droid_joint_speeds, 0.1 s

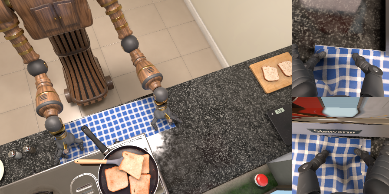R joints 26 -7 76 -3 -71 85, 708 -156 19, 50 8 -87, 12 -99 -2, 67, tips 0 -41 145, 23 103 129, 0 44 146, -23 100 131. L joints 33 12 62 15 -67 84, 744 347 19, 49 -3 -87, 0 -100 3, 69, tips 0 41 145, 23 -102 129, 0 -46 146, -23 -102 129. Torso joints 828. Camera 976 58 1257, -32 20 -93, 37 93 7

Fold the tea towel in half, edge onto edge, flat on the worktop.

[-0.01, 0.01, 0.04, 0.01, -0.02, -0.01, 0.66, 0.000, -0.041, 0.005, 0.000, 0.014, -0.019, 0.000, 0.029, 0.005, 0.000, 0.015, -0.005, 0.00, 0.03, 0.00, 0.03, 0.00, -0.01, 0.47, 0.000, 0.000, 0.000, 0.000, 0.000, 0.000, 0.000, 0.012, 0.003, 0.000, 0.000, 0.000, 0.000]
